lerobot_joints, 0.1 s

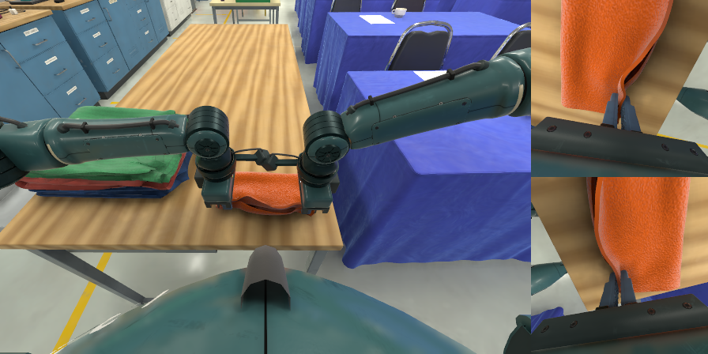R joints 108 28 -118 119 89 -66 -2, 381 -91 821, 9 -2 -100, 100 1 9, 6. L joints 82 33 -89 116 77 -89 -7, 392 87 822, 9 0 -100, -100 1 -9, 8. Torso joints 298. Base. Head 0 48. Camera 107 0 1224, 67 0 -74, 0 -100 0
{"right_j1.pos": 107.8, "right_j2.pos": 28.1, "right_j3.pos": -118.2, "right_j4.pos": 118.7, "right_j5.pos": 89.4, "right_j6.pos": -66.3, "right_j7.pos": -2.4, "right_grip.pos": 6, "left_j1.pos": 81.7, "left_j2.pos": 33.2, "left_j3.pos": -89.4, "left_j4.pos": 116.2, "left_j5.pos": 76.7, "left_j6.pos": -89.0, "left_j7.pos": -7.3, "left_grip.pos": 7, "t1.pos": 297.7, "forward.pos": 0.0, "left.pos": 0.0, "turn_left.pos": 0.0, "pan.pos": 0.0, "tilt.pos": 48.1}

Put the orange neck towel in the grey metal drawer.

{"right_j1.pos": 107.6, "right_j2.pos": 28.2, "right_j3.pos": -118.4, "right_j4.pos": 118.5, "right_j5.pos": 89.3, "right_j6.pos": -66.2, "right_j7.pos": -2.4, "right_grip.pos": 4, "left_j1.pos": 81.6, "left_j2.pos": 33.2, "left_j3.pos": -89.6, "left_j4.pos": 116.0, "left_j5.pos": 76.5, "left_j6.pos": -88.9, "left_j7.pos": -7.5, "left_grip.pos": 4, "t1.pos": 297.3, "forward.pos": 0.1, "left.pos": 0.0, "turn_left.pos": 0.0, "pan.pos": 0.0, "tilt.pos": 48.0}
